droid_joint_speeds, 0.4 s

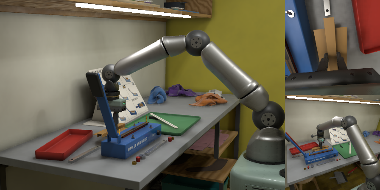R joints -7 40 7 77 -5 64 -75, 638 124 56, -1 0 -100, 100 0 -1, 23. Torso joints 388. Camera -116 1472 452, 41 -90 -17, -91 -42 1

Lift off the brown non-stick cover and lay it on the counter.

[0.00, 0.11, 0.00, 0.05, -0.02, -0.16, 0.00, 1.00, 0.000]
